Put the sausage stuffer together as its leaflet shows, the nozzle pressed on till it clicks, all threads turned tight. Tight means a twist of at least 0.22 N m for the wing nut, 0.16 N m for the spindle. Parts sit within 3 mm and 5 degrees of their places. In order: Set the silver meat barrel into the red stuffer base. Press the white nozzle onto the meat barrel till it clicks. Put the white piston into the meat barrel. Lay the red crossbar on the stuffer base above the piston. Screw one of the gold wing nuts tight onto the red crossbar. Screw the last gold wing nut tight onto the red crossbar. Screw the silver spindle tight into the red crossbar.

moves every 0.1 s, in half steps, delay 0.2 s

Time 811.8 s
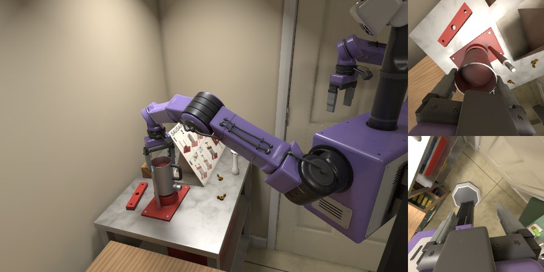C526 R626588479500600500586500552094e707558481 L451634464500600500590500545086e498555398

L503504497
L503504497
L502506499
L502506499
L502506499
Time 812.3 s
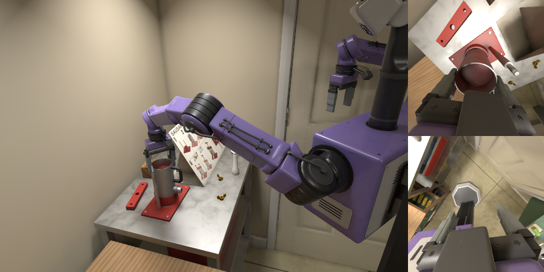C526 R626588479500600500586500552094e707558481 L451637464500600500590501545086e498556399

L504504499
L504506499
L504506499
L504506499
L502504499
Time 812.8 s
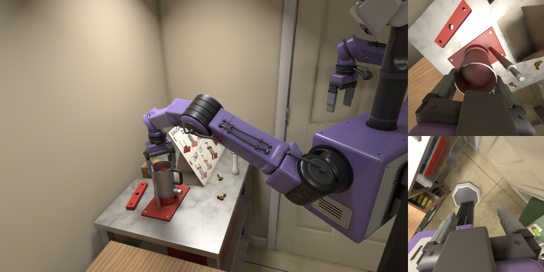C526 R626588479500600500586500552094e707558481 L451640464500600500590500545086e498557399

L504504499
L502504499
L504502499
hold
hold
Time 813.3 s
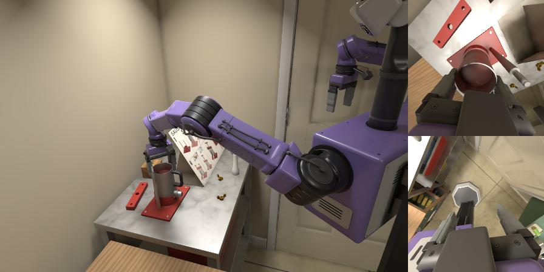C526 R626588479500600500586500552094e707558481 L451642464500600500590500545086e498558400

L502502499499500498500
hold
hold
hold
L504502499500500500510
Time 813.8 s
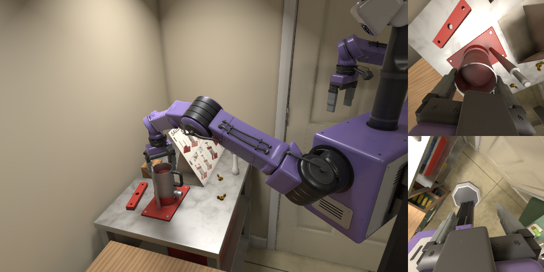C526 R627588479500600500586500552094e707558481 L451642464500600500589500545086e498559400

L504498499e495502491
L502494499e497500491
L501488497
L499470498
L502444499
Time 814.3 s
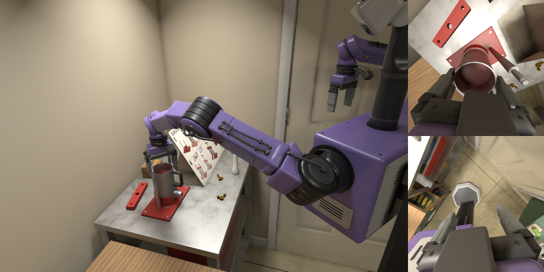C526 R627588479500600500586500552094e707558481 L451641464500600500589500545094e497559399

L503410503502502499500
L511390509503508501500
L530396522509520503500
L554420537517536507500
L580454556525552506500
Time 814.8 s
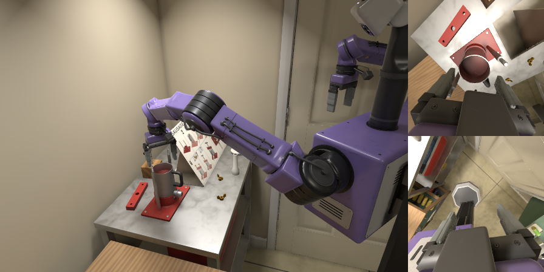C526 R627588479500600500586500552094e707558481 L452627464499600501590500543094e499554397

L598482566532564506462e499478458
L609512575535572505500e487498462
L614536578539574502500e476518472
L619558578539576497500e468538487
L621572578537576492500e465558501
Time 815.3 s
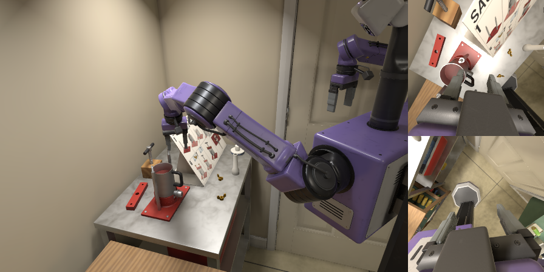C526 R627588479500600500586500552094e707558481 L469620476499598521600500504056e500547390

L623582577536576488500
L624584575537576484500
L625584572535574480500
L625584570532574477500
L624582568530574475500
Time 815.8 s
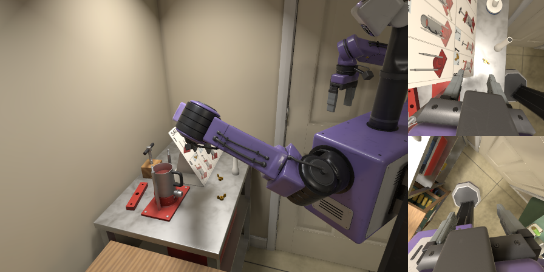C526 R627588479500600500586500552094e707558481 L494635492522589540588499452056e494558391

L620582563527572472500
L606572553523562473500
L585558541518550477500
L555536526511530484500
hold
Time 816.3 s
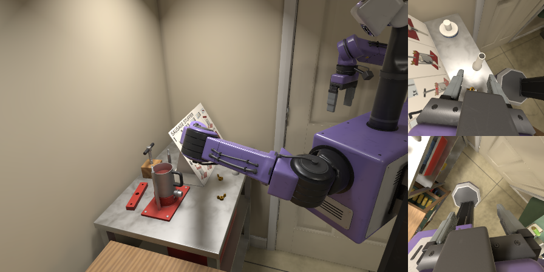C526 R627588479500600500586500552094e707558481 L518651505556575535554500416056e494580405

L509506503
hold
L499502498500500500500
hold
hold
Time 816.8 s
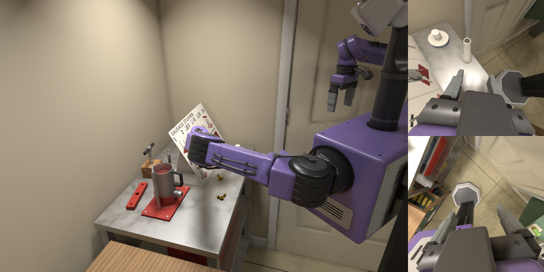C526 R627588479500600500586500552094e707558481 L523654508563570532545500411056e497588411

L511502513500492500500
L522502528500480500500
L537502547500468500500
L544502555500458500500
L544500555500458500500
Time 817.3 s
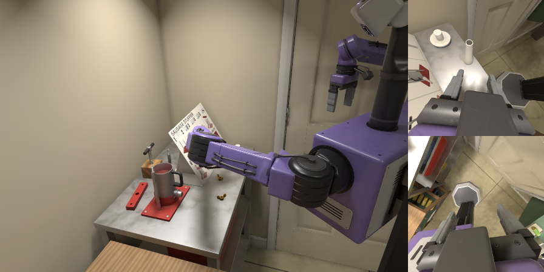C526 R627588479500600500586500552094e707558481 L525655510561570536550500414056e497588412

L537500547501464502500
L523500530501476502500
L511500515
L504500505
hold
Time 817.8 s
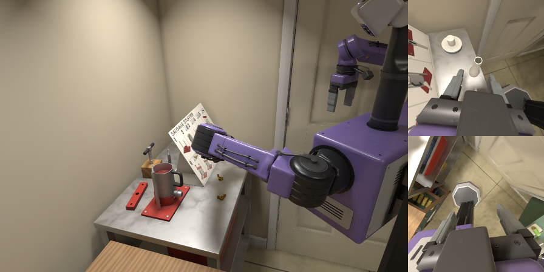C526 R627588479500600500586500552094e707558481 L533655520550571549570500428056e500583415

hold
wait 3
L498502501
hold
hold
hold
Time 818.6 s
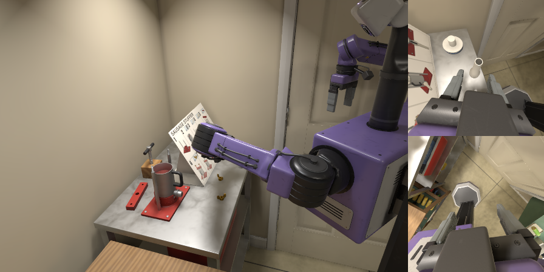C526 R627588479500600500586500552094e707558481 L533655520550571550571500429056e500583416

L509510508
L520522516
L530534526499502498500
L535540530
L534542531
L530540528
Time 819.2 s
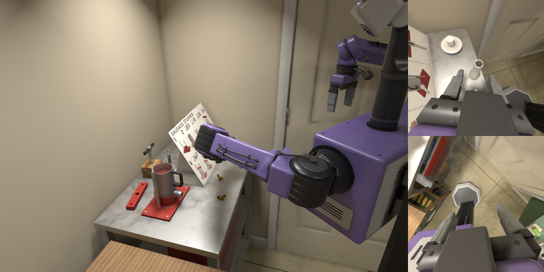C526 R627588479500600500586500552094e707558481 L535658522550571550570500429056e502585418

L521530520
L515520512
hold
hold
hold
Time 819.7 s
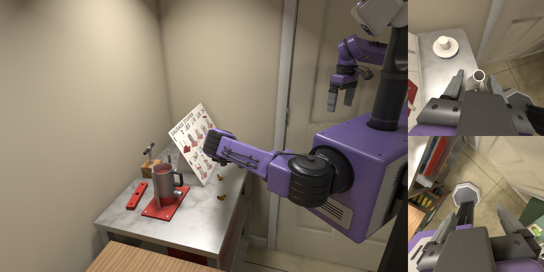C526 R627588479500600500586500552094e707558481 L541665527551571549570499428056e508592424

L500500500500500500460
L500500500500500500460
L500500500500500500460
L500500500500500500476
hold
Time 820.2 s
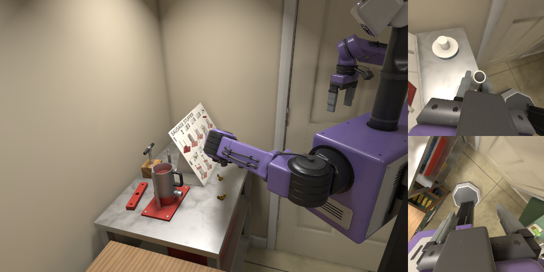C526 R627588479500600500586500552094e707558481 L541666528551571549570500429024e509592424

hold
L499476498
L496454493499502503500
L485438473491510511500e487440485
L470442447482520523500e485432482
L452462413472532537500
L436484389463542548500
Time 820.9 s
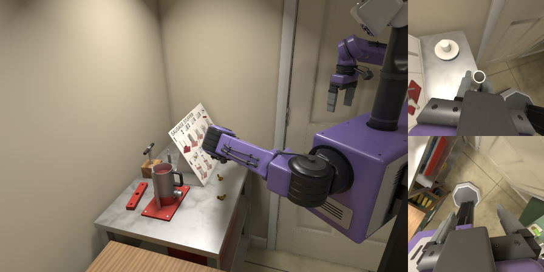C526 R627588479500600500586500552094e707558481 L540660527550572548569500428023e507587423

L422500374460548558500
L414506368462550563500
L412512367465550566500
L410516368470550569500
L408524370475550571500e515426474
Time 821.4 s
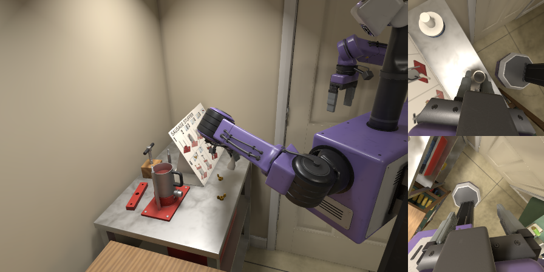C526 R627588479500600500586500552094e707558481 L528656506532593518547501412023e506572419

L407530373480552574500e520428477
L406534375487550574500e527430480
L407534379491550575500e540430489
L408532381497550575500e555434501
L409530385502550575500e566446516
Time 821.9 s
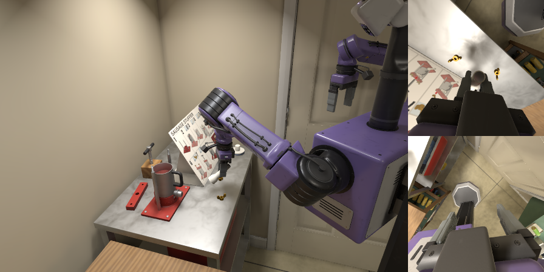C526 R627588479500600500586500552094e707558481 L510661480486599499512501401023e509556413

L413526392506548570500e561466524
L422522406508544561500e538492525
L436516435508534544500
L448512463507522527500
L460506486505512515500
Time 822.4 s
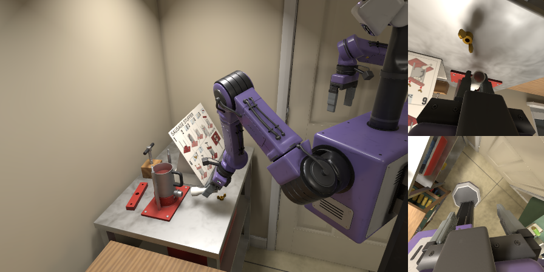C526 R627588479500600500586500552094e707558481 L491667457441579513478500402023e519547415

L470502497
L484500503
hold
hold
hold
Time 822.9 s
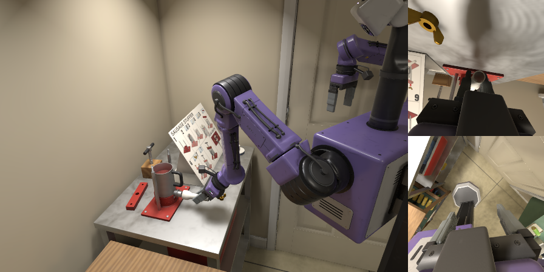C526 R627588479500600500586500552094e707558481 L483668453433571522468500405023e517549416

L497500499
L496500501
L492500503
L489500504
L487500504
L487500504
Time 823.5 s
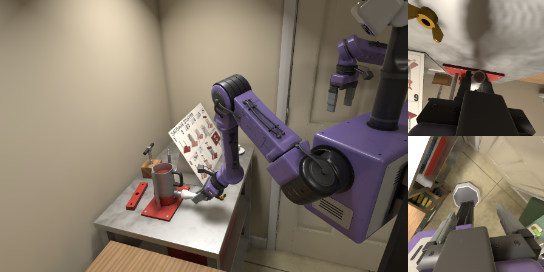C526 R627588479500600500586500552094e707558481 L482668453433571522468500405023e517549416

L487498504
L487498504
L487498504
L485498505
L485500505
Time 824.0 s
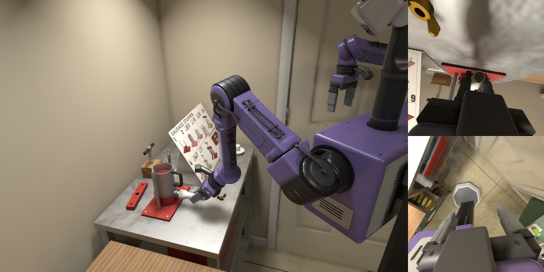C526 R627588479500600500586500552094e707558481 L479668454433571522468500405023e516550416

L481500506
L481500506
L479500507
L475500508
L473500509
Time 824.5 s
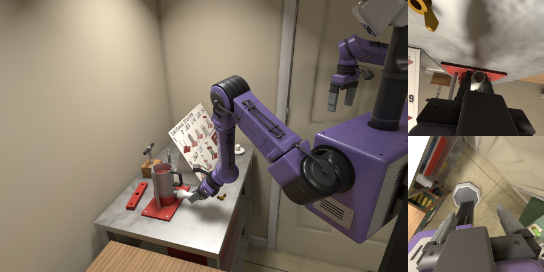C526 R627588479500600500586500552094e707558481 L478668455434571522468500405023e516550415

L470500510
hold
hold
hold
hold
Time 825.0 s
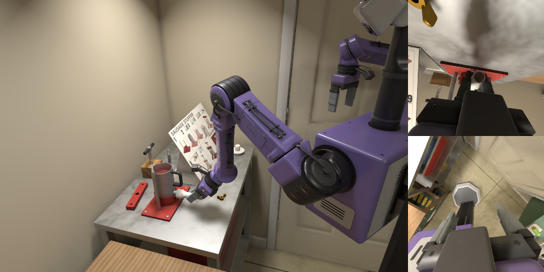C526 R628588479499600500586500552094e707558481 L477668455434572522468500405023e515550415

L484500503
L492500501
L501500497
L507500496
L509500495
hold
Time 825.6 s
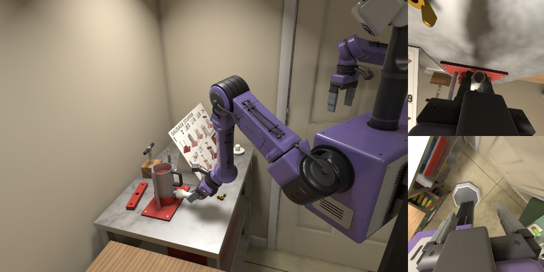C526 R627588479500600500586500552094e707558481 L477668455433571522468500405023e516550415

hold
L506500498
hold
hold
L500500500
L496500501
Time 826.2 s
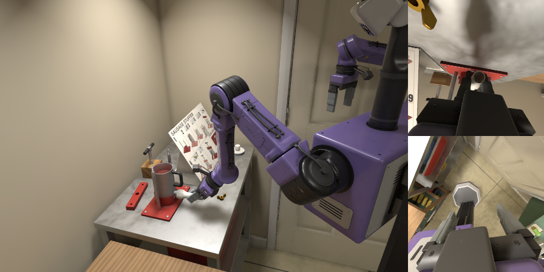C526 R626588479500600500586500552094e707558481 L477668455433570523468500405023e516550416

hold
L496500501500500500521
L498500501
L501500497
hold
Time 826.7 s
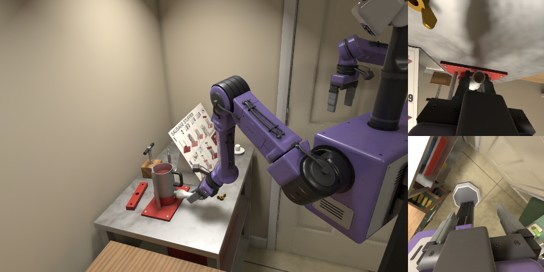C526 R627588479500600500586500552094e707558481 L477668455433570523468500405043e516550416

L507496496
L519482494
L535464492499500498500
L554446505498496494500e539450483
L568438522497490491500e552446485
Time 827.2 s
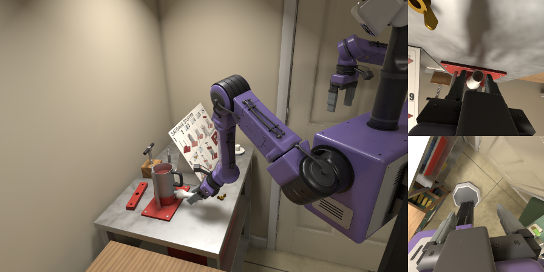C526 R627588479500600500586500552094e707558481 L479667454433570523468500405044e516549415

L573446556495482485500e553462501
L575466587495476478516e540488518
L573490613495470472500e518522536
L573508619494470468500e500546544
L565514607496472470500e493554542
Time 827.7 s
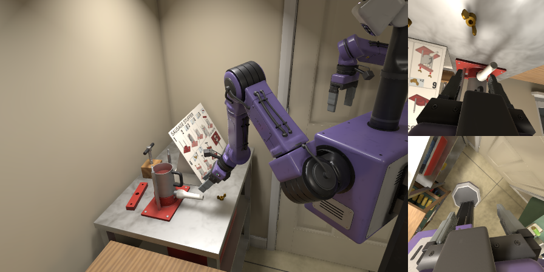C526 R627588479500600500586500552094e707558481 L492657463437577514478500402060e525541414

L553514584498478475500e491550537
L534508552499486485500
hold
hold
hold
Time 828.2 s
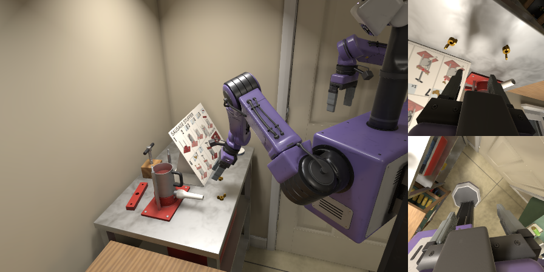C526 R627588479500600500586500552094e707558481 L503659481450586503494500400060e525550422

hold
hold
hold
L498500501
hold
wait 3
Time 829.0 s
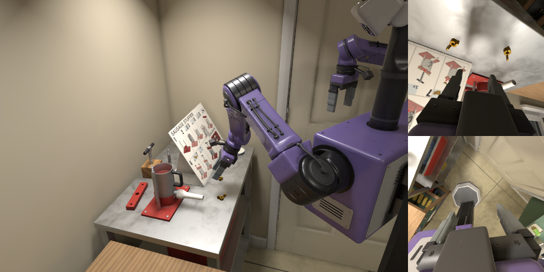C526 R627588479500600500586500552094e707558481 L503659482450587503495500400060e525551423

B502500496
B508500484
L500500500 B517500467
L501500504 B525499451
R501502508 L501502508 B531498438
L503502507 B535498430
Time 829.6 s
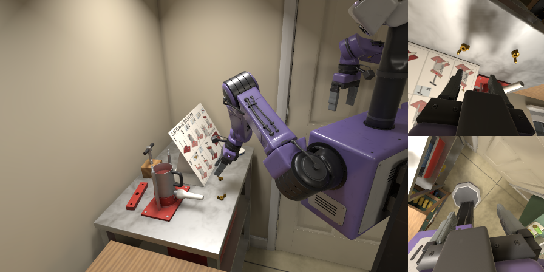C526 R630588481500600501588500547094e709558480 L507659491450587506489500401060e525551429

B538498429
R504500498 B537498431
B533498435
B527498446
B520499462
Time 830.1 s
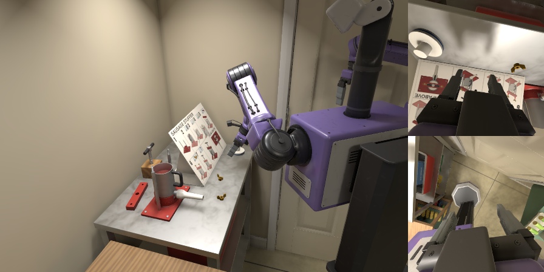C526 R646588493500600500597500524094e721558472 L529659533453587517465500406060e531551466

R499498496 L499496496 B511499480
L496498495
L493498495
hold
L499500498
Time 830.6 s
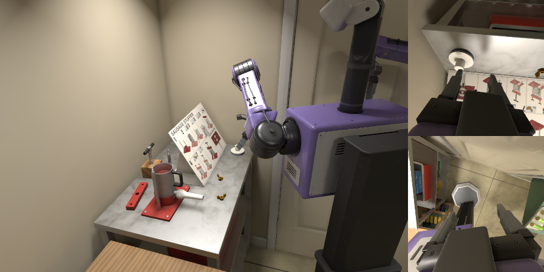C526 R653588496500600500599500514094e727558466 L540659547455586522456500410060e537551484

hold
hold
hold
hold
L507498523
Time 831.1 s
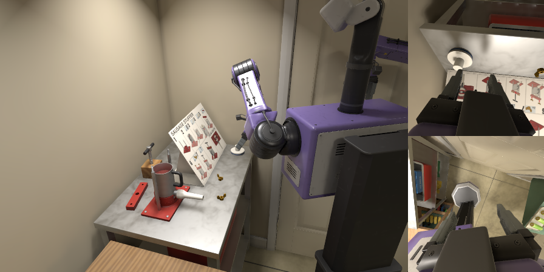C526 R652588496500600500599500514094e727558466 L540659547455587522456500410060e537551484

L514500549
L521500569
L521500572500498500500
L515500551
L508498527
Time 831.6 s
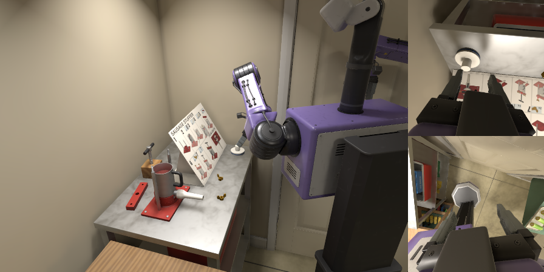C526 R652588496500600500599500514094e727558466 L542659554455587522456500410060e538554486

hold
hold
L500500500
hold
L497508503500498500500
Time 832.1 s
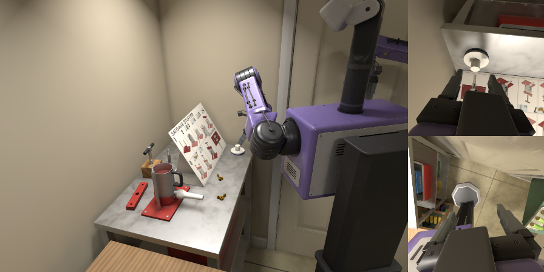C526 R652588496500600500599500514094e727558466 L543659559455587521457500410060e540558488

L494520505500496500500
L489534509500492500500
L484548512502492499500
L479552513
L475552511
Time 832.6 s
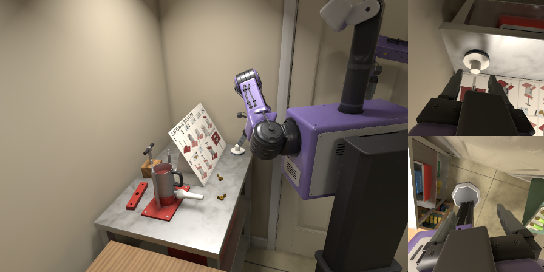C526 R652588496500600500599500514094e727558466 L542662560454587520459500409060e540561489

L478542509500498500500
L484528506
L491516502
Le490508501
hold
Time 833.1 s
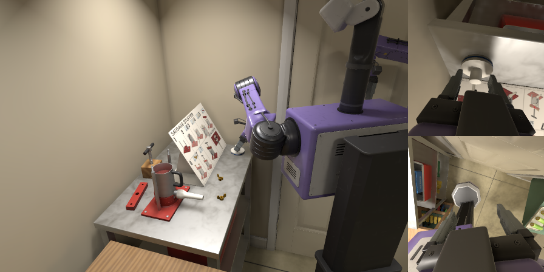C526 R652588496500600500599500514094e727558466 L538671562454587519462500408060e540568492

hold
L500500500500500500460
L500500500500500500460
L500500500500500500460
L500500500500500500490
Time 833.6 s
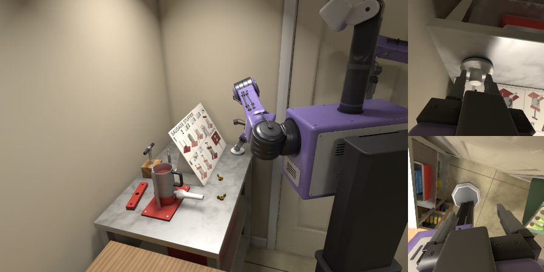C526 R652588496500600500599500514094e727558466 L538672562454587519462500408029e539569492

L500500500500500500490
L500500500500500500490
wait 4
L497476497
L493452492500494500500
L478424474500480500500
L458412452500462500500
L433412423500442500500
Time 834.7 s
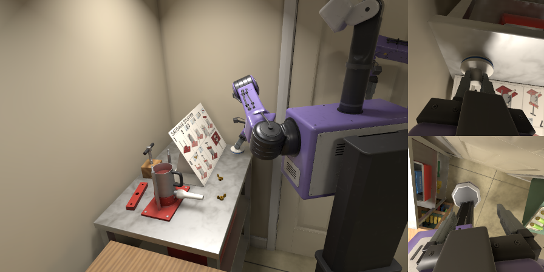C526 R652588496500600500599500514094e727558466 L537668562454587519463500407026e538567492

L414416405500426500500
L405422392498416501500
L401424387498412501500e459436451
L402424386497410500500e455440446
L402424386497410500500e453444443
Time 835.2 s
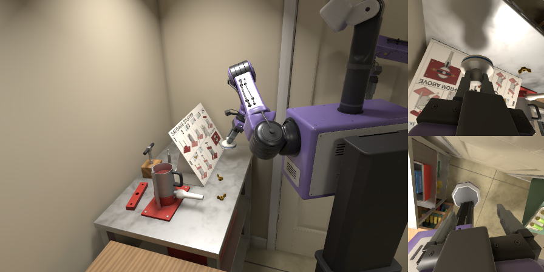C526 R652588496500600500599500514094e727558466 L523651545450587498506501400026e533552484

L405424386497410500500e456448440
L405424386498410501500e457452439
L408424386498410501500
L409424388498410501500
L409424391497410500500
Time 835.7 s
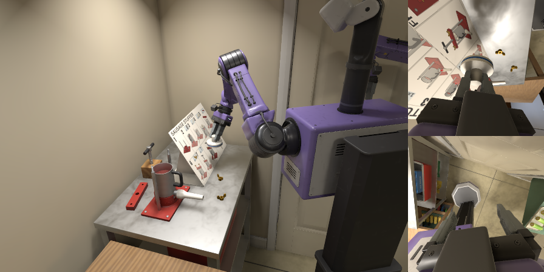C526 R652588496500600500599500514094e727558466 L503635523461587469563501423026e524540472

L411424392497410500500
L411424392497410500500
L412424394498410501500
L410428395498410501500e468484440
L410434398498410501500
